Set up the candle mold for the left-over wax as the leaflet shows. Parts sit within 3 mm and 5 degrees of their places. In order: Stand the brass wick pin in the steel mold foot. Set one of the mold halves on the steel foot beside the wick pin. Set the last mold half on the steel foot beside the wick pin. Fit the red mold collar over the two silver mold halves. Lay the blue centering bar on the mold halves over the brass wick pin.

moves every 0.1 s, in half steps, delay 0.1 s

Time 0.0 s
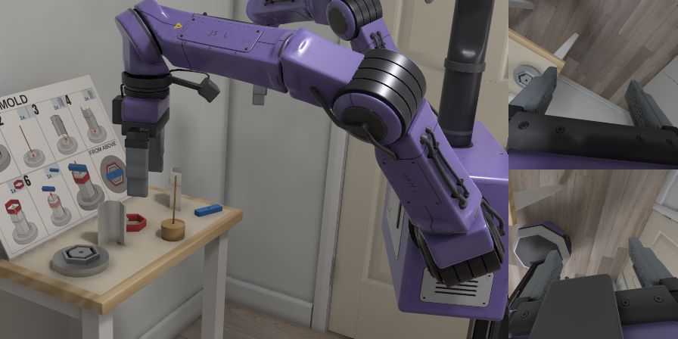C519 R508606691500600500509500600094e551540620 L463590498500600500491500400094e537544459

hold
B500500497
B502500488
B503500474
R501500501 L500500503 B505500459
R501502504 B506500447
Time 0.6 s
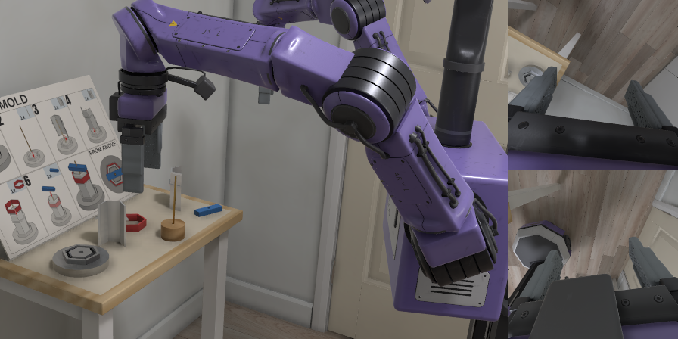C519 R514605695500600500513500599094e553540621 L460590503500600500487500401094e534544461

R504502504 L500500506 B508500437
B509499428
R504500501 L500500503 B510499422
B511499418
B511499417
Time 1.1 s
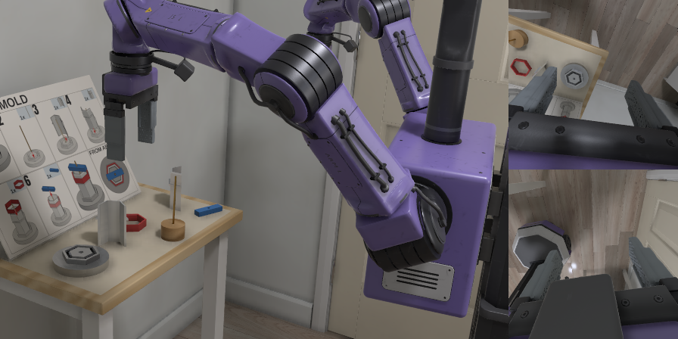C519 R549606712500600500536500593094e568540630 L451590538500600500464500407094e514544478

L501498501 B510499416
B510499419
B509499424
B509499431
L499500499 B507499440
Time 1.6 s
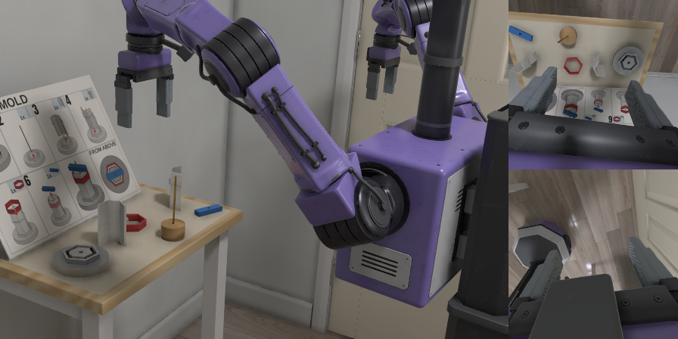C519 R593606720500600500560500580094e590540637 L452590581500600500440500420094e495544506

R499498499 B506500452
R497498500 L499500496 B504500465
R496498499 B503500478
B502500490
R494500500 L499500496
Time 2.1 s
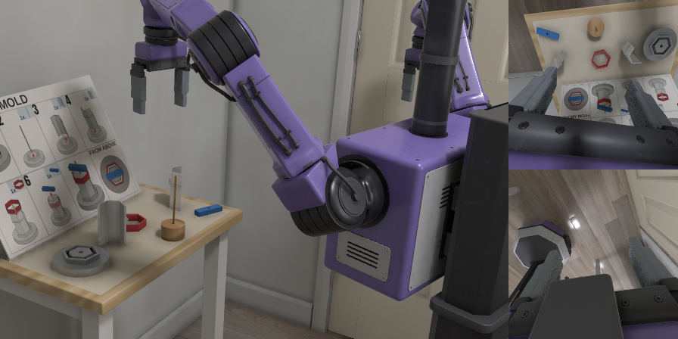C519 R615606720500600500570500571094e602540637 L456590600500600500430500429094e488544523

hold
hold
hold
L500500500
hold
hold
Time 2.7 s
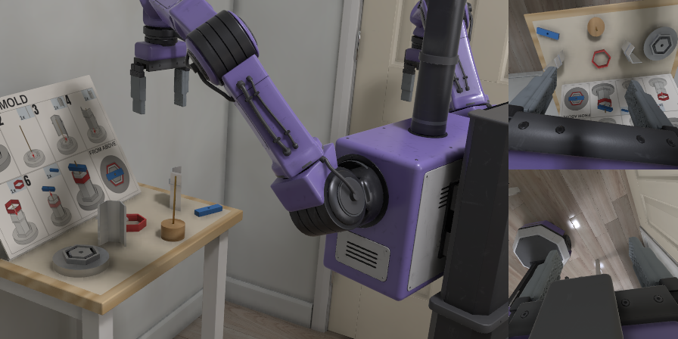C519 R614606720500600500570500571094e602540638 L456590600500600500430500429094e488544523

L504512496500506500460
L510526493500514500460
L517550486500526500460
L520568480500536500474
L524584476500544500500
L527592473500548500500e463532452
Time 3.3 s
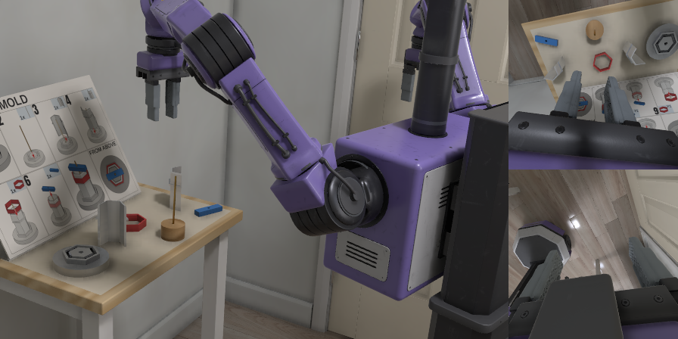C519 R614606720500600500570500571094e602540638 L458596598500600500423500437030e486545519

L529596473500548500500
L528592474500546500500
L524578479500540500500
L520558483501532499500
L513536490
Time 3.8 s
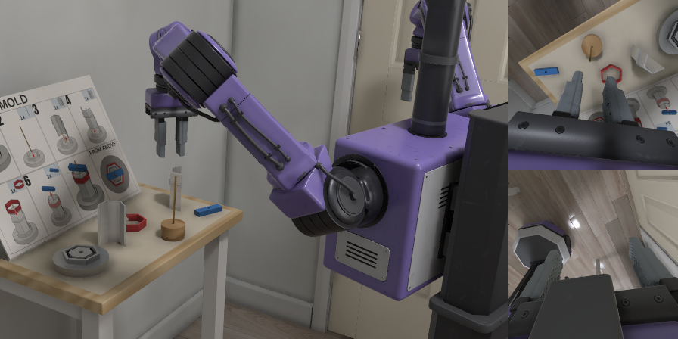C519 R614606720500600500570500571094e602540638 L463613593500600500407500463030e480551512

hold
L503506497500504500500
hold
L500500500
hold
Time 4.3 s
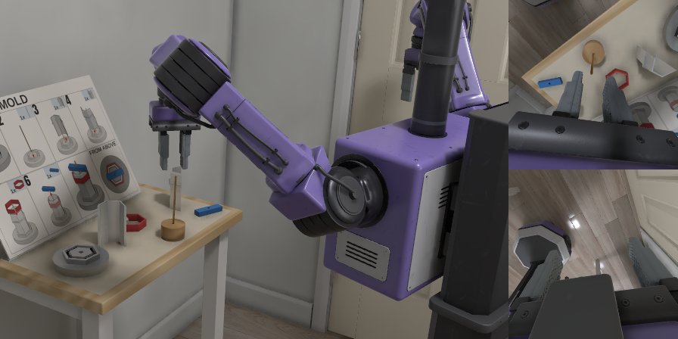C519 R614606720500600500570500571094e602540638 L464618592500600500404500471030e478552510

L500502500
L501516499
L501532496
L501552496e484518499
L500564497e482522502
L500566497e480524506
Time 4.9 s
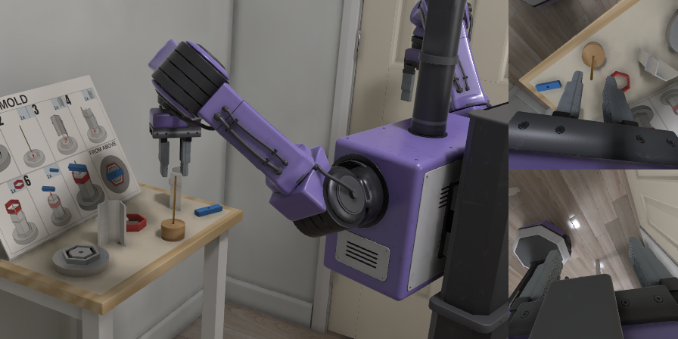C519 R614606720500600500570500571094e602540638 L464623592500600500404500471030e477553510

L500560500
L501542499
hold
hold
L500502500
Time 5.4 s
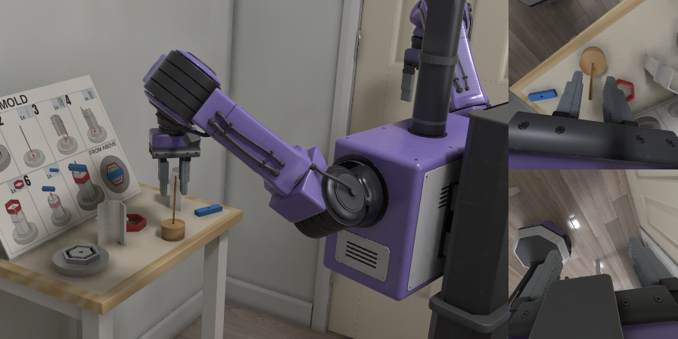C519 R614606720500600500570500571094e602540638 L464632591500600500404500471030e474557510

hold
L500500500500500500470
hold
hold
L500500500
hold
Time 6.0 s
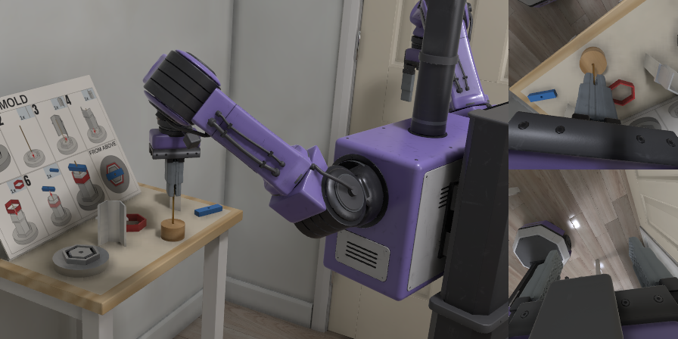C519 R614606720500600500570500571094e602540638 L464632591500600500404500471003e474557510

hold
L500480500
L499458499500498500500
L490430490500494500500
L479412479500486500500e520478474
L460400461500472500500e522480463
L440396444500460500500e524482456
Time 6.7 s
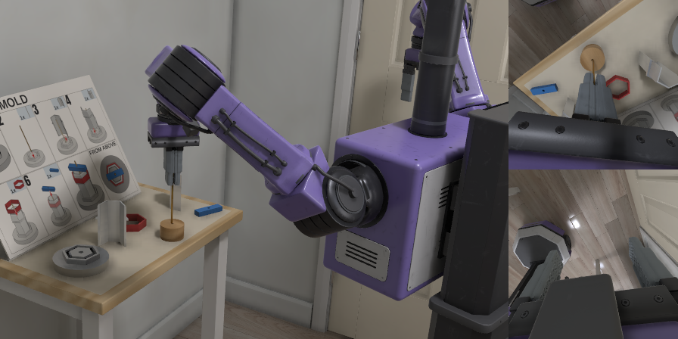C519 R614606720500600500570500571094e602540638 L463624591500600500405500469003e476554509

L421404429500452500500e524486450
L410420417500448500500e519490452
L401448409499446499500e512500453
L396478403497446500500e504512453
L394516402497444500500
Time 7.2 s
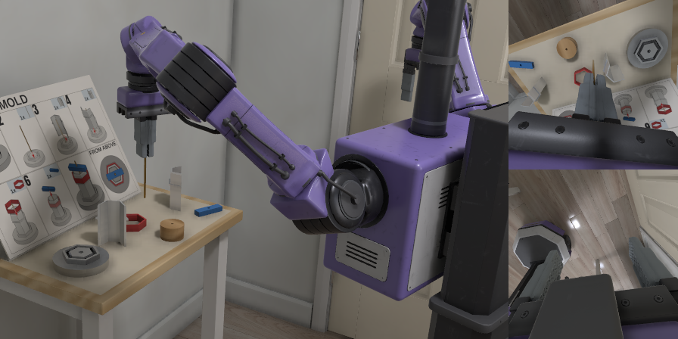C519 R614606720500600500570500571094e602540638 L449607578500600501418501443003e480552499

L397546405499446501500
L407574415499446501500
L419588426499450501500e478542468
L439588443499460501500
L457576461499472501500
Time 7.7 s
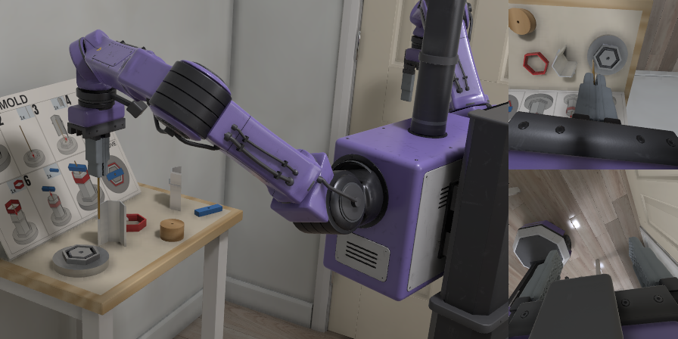C519 R614606720500600500570500571094e602540638 L431614561500600500443500418003e478557492

L477552478
hold
L497510497500498500500
hold
hold
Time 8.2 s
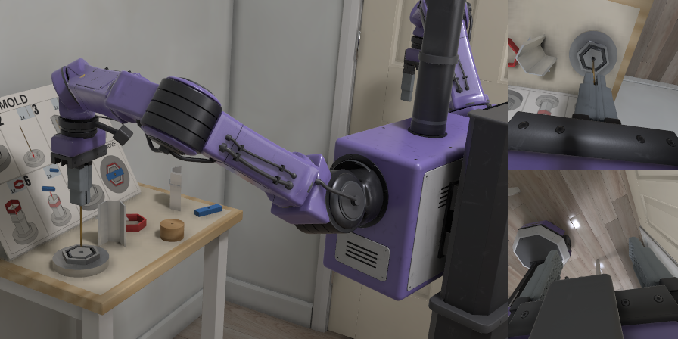C519 R614606720500600500570500571094e602540638 L425625556500600500454500411003e476562489

hold
L500508500
L500518500
L499528499
L499534499
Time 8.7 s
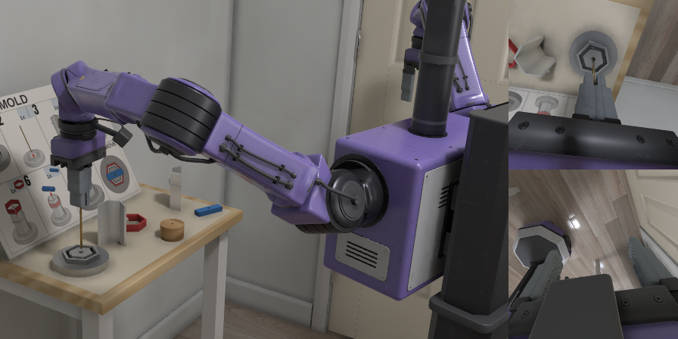C519 R614606720500600500570500571094e602540638 L425625556500600500454500411003e476562490

L499534499
L500532500
L500522500
hold
hold
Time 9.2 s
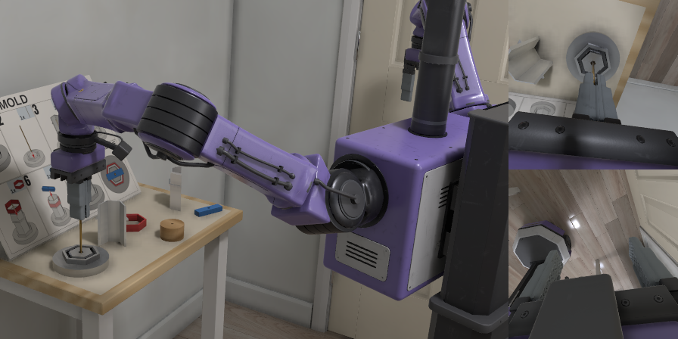C519 R614606720500600500570500571094e602540638 L425632556500600500454500411003e475564489

L501502499
hold
hold
L500500500500500500527
hold
hold
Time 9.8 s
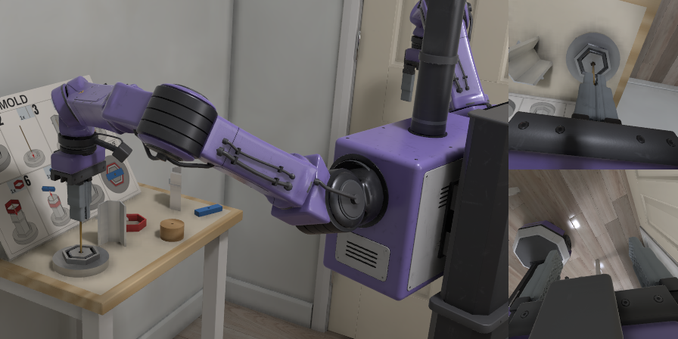C519 R614606720500600500570500571094e602540638 L425632556500600500454500411017e474564489

hold
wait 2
L500482500500498500540
L503462503500494500540e507488501
L507436515500488500534e513474513
L517422534500482500500e516462527
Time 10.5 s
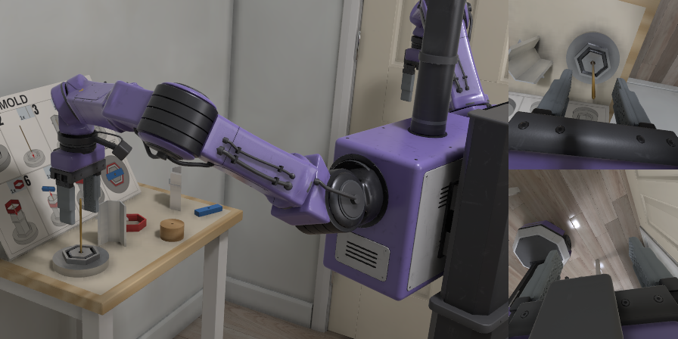C519 R614606720500600500570500571094e602540638 L425631556500600500454500411070e475563489

L532430562500478500500e517452548
L546452590500476500500e515450568
L558482610500474500500e511456583
L563502624500474500500e508462595
L566516629500474500500e510470602
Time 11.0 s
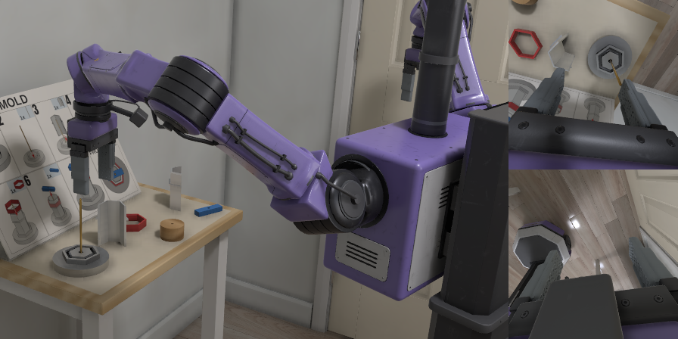C519 R614606720500600500570500571094e602540638 L431619567500600500467500406075e478555498

L568522634501474499500e510476607
L569524635501474499500e514482612
L569524635501474499500e515488613
L569524635503474500500e520496614
L569524635503474500500e524502616
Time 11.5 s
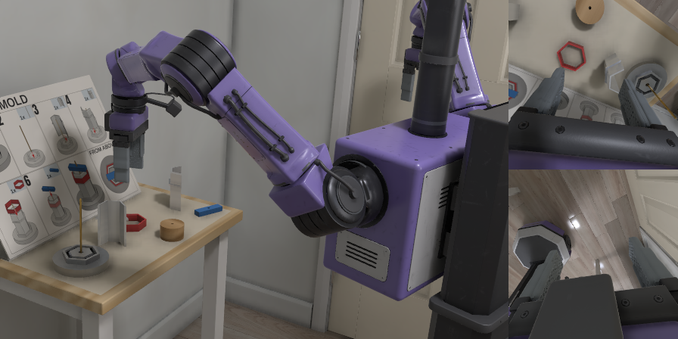C519 R614606720500600500570500571094e602540637 L443623592500600499484499401075e480550519

L569524632501474501500e528510617
L568522634500474500500
L568522631500476500500
L563522624501476499500
L553520606503480500500
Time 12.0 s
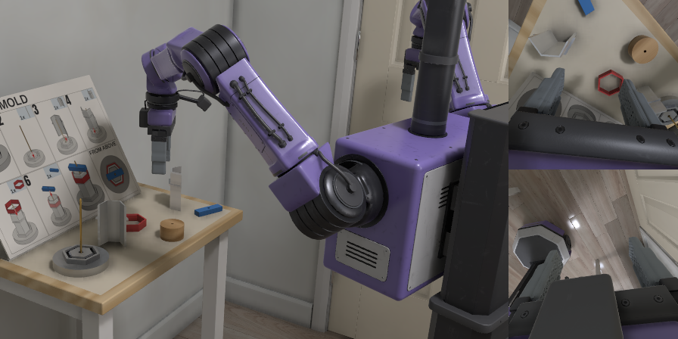C519 R614606720500600500570500571094e602540637 L457627618500600499501499400075e486552542

L542514580503484500500
L526508551
hold
hold
hold
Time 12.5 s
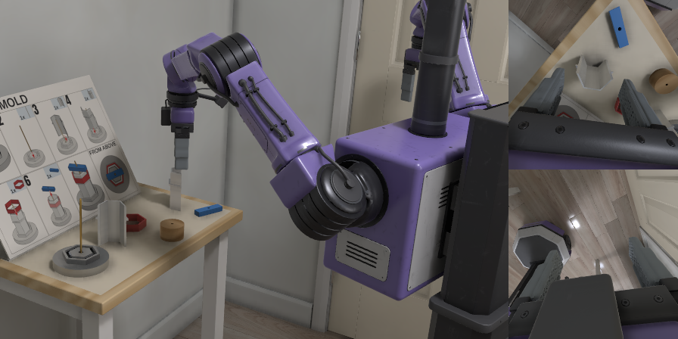C519 R614606720500600500570500571094e602540638 L465630633500600500511500401075e491557555

hold
L500516494500502500500
L500530492
L501546490500504500500e487508496
L501550493e487512499
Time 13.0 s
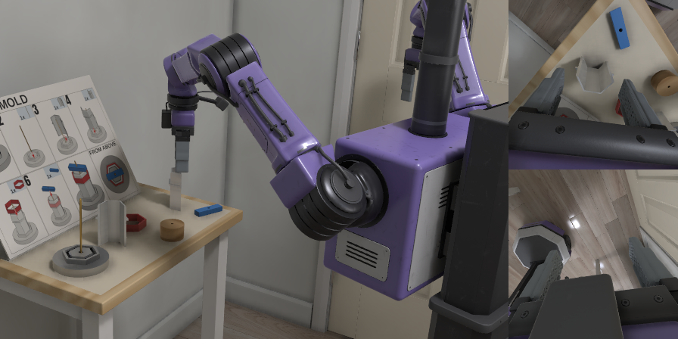C519 R614606720500600500570500571094e602540638 L465632632500600500511500401075e491557555

L500538497e489512500
hold
hold
hold
hold
L500500500500500500477
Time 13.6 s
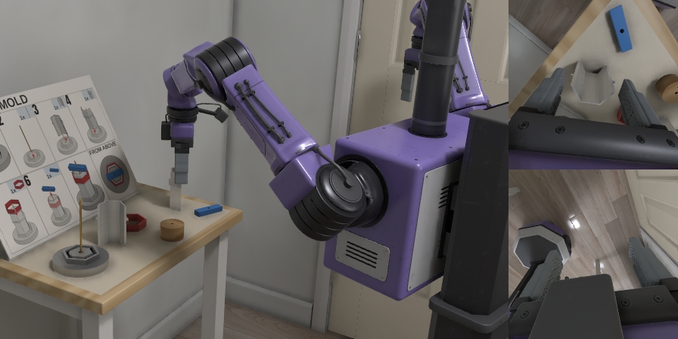C519 R614606720500600500570500571094e602540638 L465638632500600500509500400075e489559555

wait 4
L500500500500500500496
L500500500500500500505
hold
hold
L500482497
L494466492500502500500
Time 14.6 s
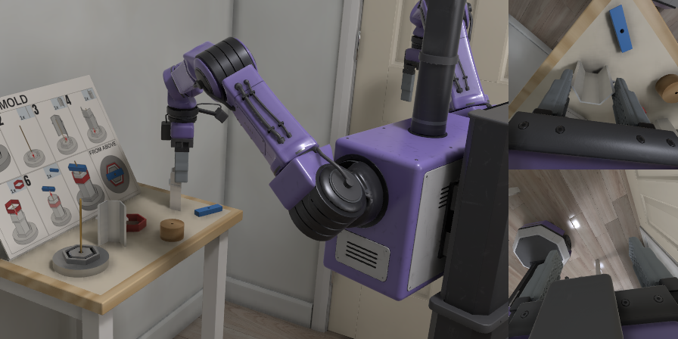C519 R614606720500600500570500571094e602540638 L465638632500600500509500400056e489559555

L483450472500506500500
L468446447500514500500
L452442417500520500500
L441442395500526500500e469464400
L434438382500528500500e466470389
